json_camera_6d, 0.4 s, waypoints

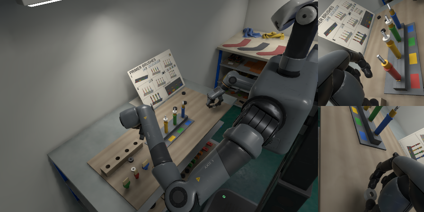R 349 3 1300, 5 78 63, -99 14 -9, 8, tips 17 28 107, 25 62 109, 6 44 70, -13 40 62. L -70 130 986, 6 77 63, -13 64 -76, 24, tips 17 -19 108, 26 -74 109, 6 -44 74, -13 -40 67. Camera 875, -6 -78 -63
{"right": {"position": [0.349, 0.003, 1.300], "rotation": [0.154, 0.615, -0.773, -0.987, 0.136, -0.088], "gripper": 0.008, "thumb": [0.017, 0.028, 0.107], "index": [0.025, 0.062, 0.109], "middle": [0.006, 0.044, 0.070], "ring": [-0.013, 0.040, 0.062]}, "left": {"position": [-0.070, 0.130, 0.986], "rotation": [0.990, 0.032, -0.140, -0.128, 0.637, -0.760], "gripper": 0.024, "thumb": [0.017, -0.019, 0.108], "index": [0.026, -0.074, 0.109], "middle": [0.006, -0.044, 0.074], "ring": [-0.013, -0.040, 0.067]}}

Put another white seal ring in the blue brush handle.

{"right": {"position": [0.277, -0.028, 1.250], "rotation": [0.159, 0.613, -0.774, -0.986, 0.142, -0.091], "gripper": 0.000, "thumb": [0.018, 0.031, 0.106], "index": [0.025, 0.058, 0.107], "middle": [0.006, 0.044, 0.065], "ring": [-0.013, 0.041, 0.058]}, "left": {"position": [-0.111, 0.207, 0.972], "rotation": [0.913, 0.205, -0.352, -0.402, 0.597, -0.694], "gripper": 0.024, "thumb": [0.017, -0.018, 0.108], "index": [0.026, -0.074, 0.109], "middle": [0.006, -0.044, 0.075], "ring": [-0.013, -0.040, 0.067]}}
